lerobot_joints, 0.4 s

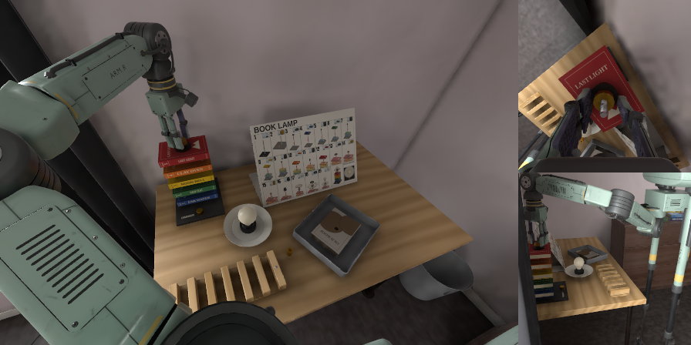R joints -45 114 87 78 -114 -98 -90, 789 26 278, -1 0 -100, 81 -58 0, 43. Torso joints 609. Base. Head -20 44. Camera 233 -27 623, 68 -24 -70, -33 -94 0
{"j1.pos": -44.8, "j2.pos": 114.5, "j3.pos": 86.5, "j4.pos": 77.6, "j5.pos": -113.6, "j6.pos": -98.4, "j7.pos": -89.8, "grip.pos": 35, "t1.pos": 609.5, "forward.pos": 0.0, "left.pos": 0.0, "turn_left.pos": 0.0, "pan.pos": -19.5, "tilt.pos": 44.1}

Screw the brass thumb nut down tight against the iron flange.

{"j1.pos": -45.1, "j2.pos": 115.7, "j3.pos": 87.7, "j4.pos": 77.7, "j5.pos": -115.1, "j6.pos": -97.2, "j7.pos": -142.4, "grip.pos": 32, "t1.pos": 608.5, "forward.pos": -0.2, "left.pos": -0.1, "turn_left.pos": 0.0, "pan.pos": -19.5, "tilt.pos": 44.0}
